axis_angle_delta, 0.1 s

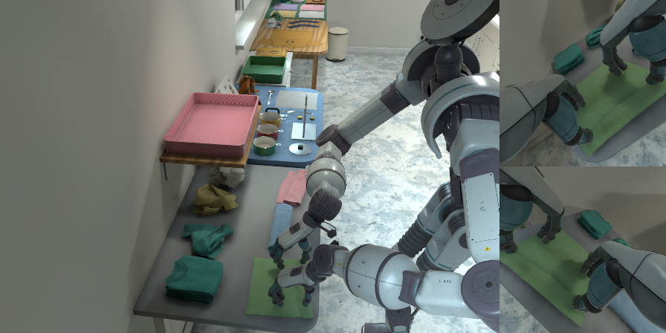R 480 225 787, -6 -1 -100, 97 25 -6, 56, tips 21 20 153, 30 96 155, 6 96 154. L 466 386 785, -6 0 -100, -99 10 6, 56, tips 21 -20 154, 30 -96 155, 5 -96 155. Base. Camera 456 1285 1892, 13 -82 -56, -99 -15 -1

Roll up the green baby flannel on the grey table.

right position: -0.4 0.0 0.0; rotation: 0.08 -1.00 0.00 0.5; gripper: 5.4; thumb: 0.0 0.1 0.0; index: 0.0 -0.2 0.0; middle: 0.0 -0.1 0.0
left position: -0.4 0.0 0.0; rotation: 0.08 -1.00 0.00 0.5; gripper: 5.3; thumb: 0.0 -0.2 0.0; index: 0.0 0.2 0.0; middle: 0.0 0.2 0.0
base: 0.0 0.0 0.0
